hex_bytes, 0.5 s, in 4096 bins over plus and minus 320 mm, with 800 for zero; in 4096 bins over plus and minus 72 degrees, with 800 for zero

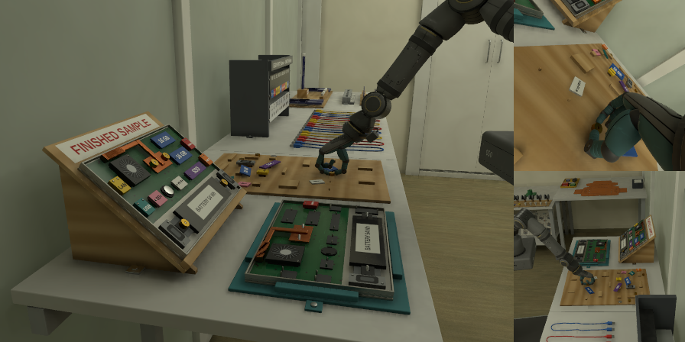R 196 356 1097, 0 100 0, -98 0 19, 7, tips 14 23 91, 15 49 92, 5 37 63. Base. Camera 1124, 0 30 95, 100 1 0

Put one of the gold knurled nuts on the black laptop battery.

800800800800800800FFF80081A7F88087E37F68018057E5800800800
